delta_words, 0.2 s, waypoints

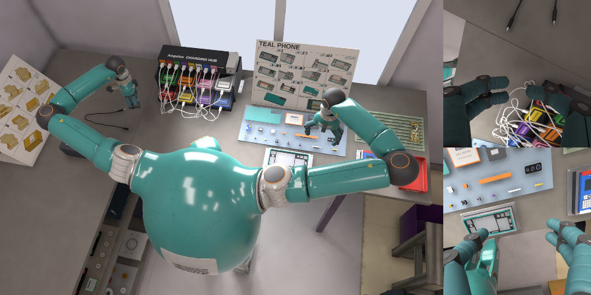R 270 1154 643, 0 100 -1, 92 0 -39, 85, tips 0 -51 146, 12 50 147, -12 50 147. L -481 1185 875, 2 100 0, -16 0 99, 21, tips 0 20 130, 12 -18 130, -12 -18 130. Base. Camera 1348, -8 88 47, 100 9 0

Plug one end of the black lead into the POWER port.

R right 0 close 1t500500499i500500500m500500500 L left 43 down 35 near 14 cw 11 open 1t500500500i500500500m500500500 B500500500
